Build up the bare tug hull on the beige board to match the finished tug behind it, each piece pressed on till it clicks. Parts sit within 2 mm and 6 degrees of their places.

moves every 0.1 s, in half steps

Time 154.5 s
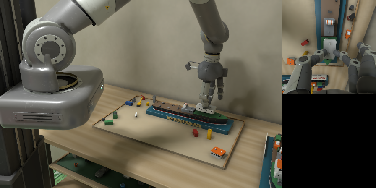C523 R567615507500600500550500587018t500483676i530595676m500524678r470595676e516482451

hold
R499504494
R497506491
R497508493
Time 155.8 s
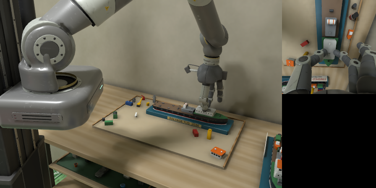C523 R567617505500600500550500587018t500483676i530595676m500524678r470595676e516483451

R498498499t500501498i500520489m500489497r500520489
R498496499t500493500i500523486m500498500r500522487
Rt500491500i500518488m500499500r500520487
R498492499t500491501i500514489r500514489
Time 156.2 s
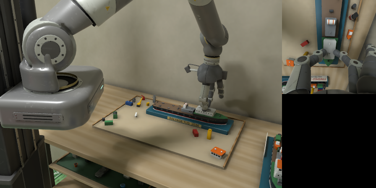C523 R567617506500600500550500587022t500479675i530617664m500524678r470616664e516483451

R500482493t500495501
R501472481498502499500t500498500
R501474448500506500500r500503497
R502482415500510500500
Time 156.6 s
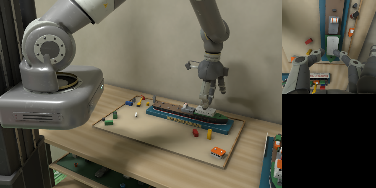C523 R567612500500600500552500586026t500474676i530625657m500524678r470622660e514478447

R503492391500514500500r500504496
R502498386500514500500e496474435
R503504384501514503500e499480434
R505508385501514503500e497484443
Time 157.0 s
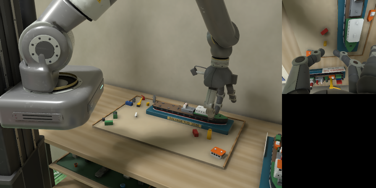C523 R568611475500600500560500580026t500474676i530625657m500523678r470622659e513472433

R503514391500514500500e499490448
R501520402500512500500
R501522419500510500500
R502524439499508502500
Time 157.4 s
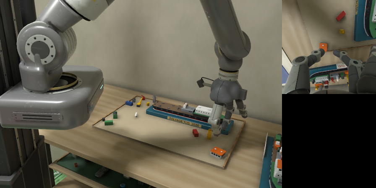C523 R568615454500600501568499574026t500474676i530625657m500523678r470622659e513470422

R501524460497506501500
R501524474
R500518486
R500514493
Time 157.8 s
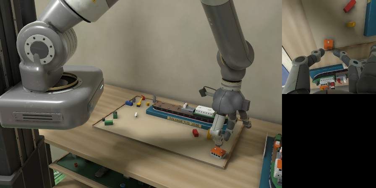C523 R568620447500600500569500572026t500474676i530625657m500523678r470622659e515473420

hold
R500502500
hold
R500500500
hold
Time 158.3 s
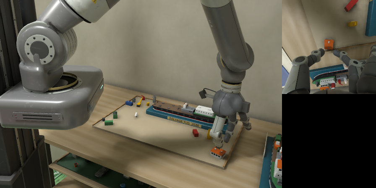C523 R568621447500600500569500572026t500474676i530625657m500523678r470622659e515473421

hold
R494512508
R490526515503498499500
R491534513
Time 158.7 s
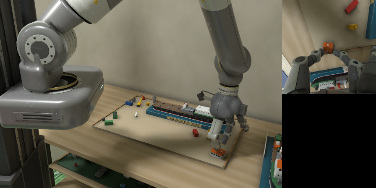C523 R567625449500600501569499573026t500474676i530625657m500523678r470622659e516475421

R497534505
R500524500
R498512499
hold
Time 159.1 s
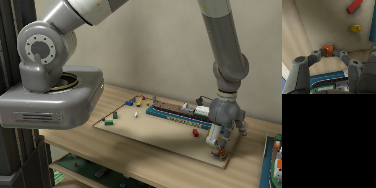C523 R567629449500600501569499573026t500474675i530625657m500523678r470622659e519478423

R500502500
hold
Rt500500501
Rt500503501m500496500r500503497
Rt500504500m500495500
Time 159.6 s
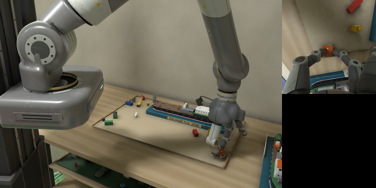C523 R567629449500600501569499573025t500475676i530625657m500523678r470622660e519478423

R500502500500500500500t500505500m500495500
Rt500505500m500495500
Rt500505500m500499500
Rt500506500
Rt500507499m500500499
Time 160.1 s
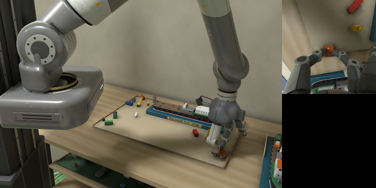C523 R567629449500600500569500573019t500477677i530625657m500520679r470621660e519478423

Rt500507499
Rt500507499
Rt500507499
Rt500507499m500499500
Rt500508499
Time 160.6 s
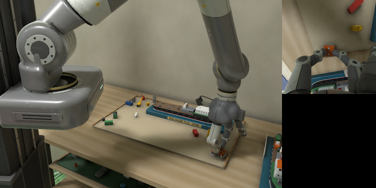C523 R567629449500600500569500573017t500481677i530625657m500521678r470621660e519477423

hold
Rt500507499
Rt500506500
Rt500502499m500498499
Rt500507497i500497503m500489496r500502498
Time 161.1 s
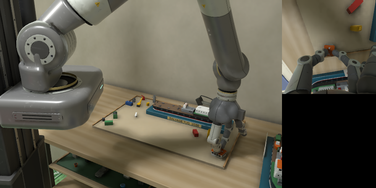C523 R567629449500600500569500572012t500486677i530625657m500521678r470621660e519477423

Rt500513494i500493506m500479492r500498502
R501502503t500518491m500473488r500494505
R501486503i500492506r500492506
R502466508i500492506r500492506
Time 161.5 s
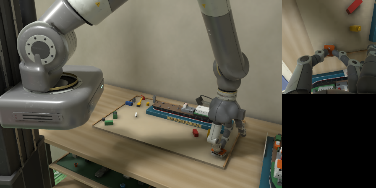C523 R567629449500600500569500573011t500485676i530619662m500520678r470618663e518477423

R503442531501498498500t500517492i500492506r500493505
R503428560501494498500i500492505r500493504
R506436588500490500500i500492505
R509452605499486502500i500492505r500495503
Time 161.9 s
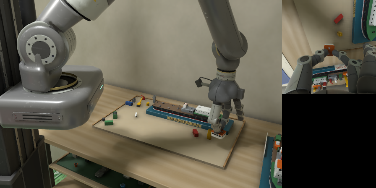C523 R568614461501600501566498575011t500486676i530608669m500520678r470607671e512470426

R511466613499486502500i500492505r500493504
R508476614500486500500i500492504r500493504
R506484613500486500500
R507488608500486500500
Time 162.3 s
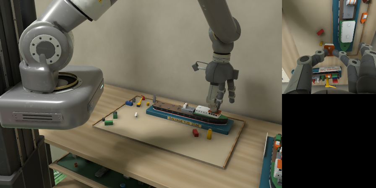C523 R570608487500600501557500582011t500486676i530599675m500520678r470600674e513473438

R506492591500490500500i500496502r500498501
R505496571500492500500
R504502548501494498500
R502508530501496498500
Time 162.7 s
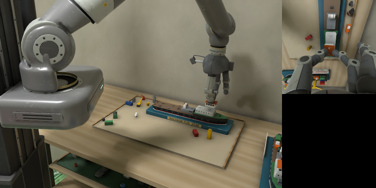C523 R571607503500600500551500586011t500486676i530595676m500520678r470598675e515479447

R499512512
R501512503
R500508500
hold
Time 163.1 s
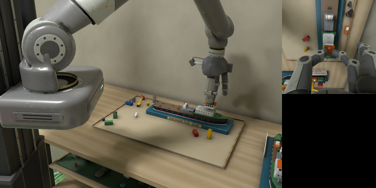C523 R571610505500600500550500586011t500486676i530595676m500520678r470598675e515481449

hold
hold
R498504496500498500500
R497510493499498502500
